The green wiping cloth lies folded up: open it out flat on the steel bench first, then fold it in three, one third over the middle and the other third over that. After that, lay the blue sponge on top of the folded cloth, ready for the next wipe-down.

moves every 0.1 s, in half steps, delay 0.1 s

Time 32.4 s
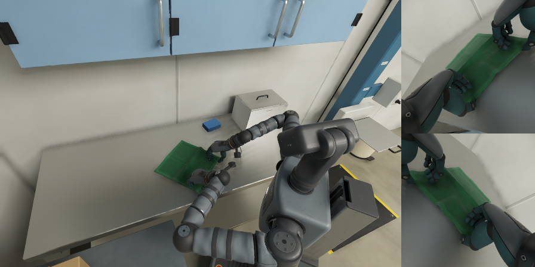C543 R534711428495600501402495521031t514524624i521570626m504570625r487570622l472572609e620651450 L513711389496600504573505432031t514476624i521430625m504430625r487430622l472428609e500663310

Rt501504500i500494500m500495500r500494500l500495500 L499510497i500504500m500505500r500506500l500505500
Rt501505500i500494500m500495500r500494500l500495500 Lt501494500i500504500m500505500r500506500l500505500
Rt501505500i500494500m500495500r500494500l500495500 Lt501493500i500504500m500505500r500506500l500505500
Ri500494500m500495500r500494500l500495500 Li500504500m500505500r500506500l500505500
Rt501507500i500493500m500495500r500494500l500495500 Lt501491499i500504500m500505500r500506500l500505500
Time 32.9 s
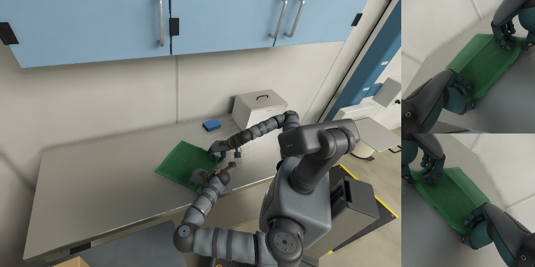C543 R534711428495600501402495521021t514525625i521561626m504561625r487560622l472563609e620652450 L513711388497600503573505432020t514473625i521437625m504438625r487440622l472437609e500663310

Ri500493499m500495500r500494500l500495500 Lt501491499i500504500m500505500r500506500l500505500
Rt501508499i500493499m500495500r500494500l500495500 Lt501492499i500504500m500505500r500506500l501506500
Rt501508499i500493499m500495500r500494499l500495500 Lt501493499i500504500m500505500r500506499l501506500
Rt501508499m500495500r500494499l500495500 Lt501494500i500504500m500505500r500506499l500506500
Ri500495500m500496501r500494500l501494500 Lt500494500i500504500m500505500r500506500l500505500
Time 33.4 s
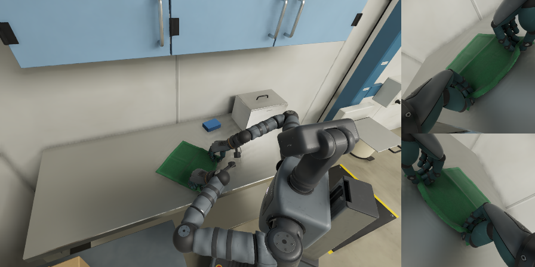C543 R533711428495600501402495521006t515532625i521552625m504553625r487551621l472556609e620652450 L513711389496600504573506432006t515465625i521443625m504445625r487449621l472445609e500663310

Rt500506500i500495499m500496500l501494500 Lt500494500i500504500m500505500l500505500
Rt500507500m500495500l501495500 Lt500492499i500505500m500503500l500504500
Rt500505499i500498499m500499499 Lt500491499i500505500m500500499
Rt501512497i500493498m500496499 Lt500495498i500506499
Rt502518494i499490496m501494497 Li500507498
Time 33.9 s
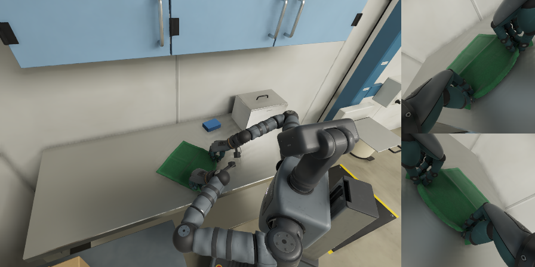C543 R533711428494600501402494521003t515533625i521551626m504551626r487547622l473549609e620652450 L513711389496600504573506432002t515463626i521447626m504446626r487453622l472451609e500663310

Rt502520494i499489496 Lt501489497i500505498m500504499
Lt501483495i499507497m500505498
Lt502478493i499509496m500506498
R503500499 L500500496
R499480502 L496480498
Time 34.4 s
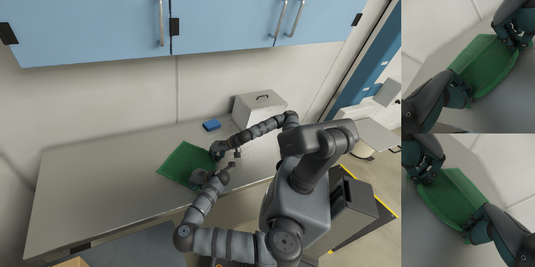C543 R533711428495600501402495521002t515533625i522550626m504550626r487547622l473549609e620652450 L513711389496600504573505432001t515462626i522447626m504447626r487453622l472451609e500663310

R495460502 L494460499e495470502
R494448499 L496450500
R496460498 L496460498
R500482500 L499482497
R501496498
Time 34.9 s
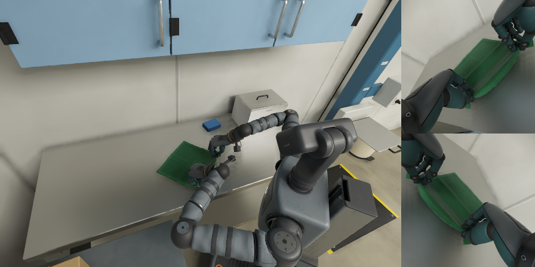C543 R532702429495600501402495521002t515533625i522550626m504550626r487547622l473549609e620650450 L511702389496600503574505432000t515462626i522447626m504447626r487453622l472451609e499657311

hold
hold
hold
R486498506496500491500 L487498504496500491500
R470494514491502482500e446506513 L470494514489500483500
R457492518490502477500e430506514 L457492518487502477500
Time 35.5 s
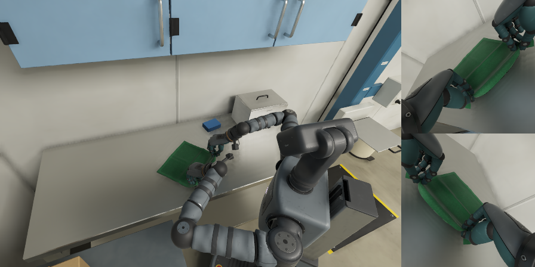C543 R529701431502600497403502522002t515533625i522550626m504550626r487547622l473549609e615651451 L508701391503600499574497433000t515462626i522447626m504447626r487454622l472451609e499656312

R453494521489500474500e417504509 L453494521486502475500
R453498521490500472500 L452500523487500473500
R454504519489500474500 L455506522488500476500
R460518516490500479500 L460518517490502479500
R465528516492500485500 L464528513492500485500
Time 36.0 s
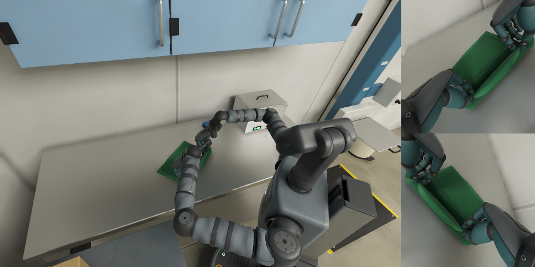C543 R517703436526596486406529520002t515533626i522550625m504550625r487547622l473549609e593653452 L496703397526595486569471433000t515463626i522447626m504448625r487454622l472451609e501655319

R473530513495500488500 L472530510495500488500
R479524510496500491500m500495498 L479526510496500491500i498509497r500499500
R487512504t501514495i499496498m500500499r500505500l499504500 L487512504t501487495i499504498m500501499r500495500l500496500
R492500503t500504498i500507501m500508500r500512500l498512501 L491500500t501499498i499495500m500493500r500488500l499491500
R496494500t500497499i500514500m500513500r499516500l499513500 L494494499t500507499i500487501m500489500r499484500l500485500
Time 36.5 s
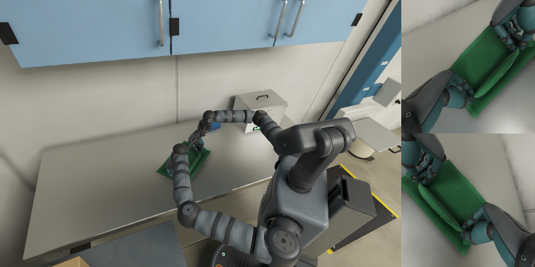C543 R511708439533593482409536519003t515533625i521550625m504552625r487551622l472553610e585654450 L491708400533593482567464435001t515462625i521446626m504446625r487449622l472447609e503657325

R496492500t500496499i500516500m500513500r500512500l500514500 L496492500t500509499i500489499m501489500r500487500
R495492502i499514498r500508500l501508499 L495492502t500509500i500492499r500492500l500492500
R492492503503500504500t500501500i500503499m499500500r501500500l501501500 L493492501501500503500t500501500i500501499m500501500r501500500l501498500
R489488503505500507500t500497500i500503500m500503500r500504500l501504500 L492488503504500506500t500504500i500497500m500497500r500496500l501495500
R487480504505500512500t500494500i500504500m500506500r500507500l500507500 L487482504507500513500t500506500i500494500m500494500r500493500l501492500
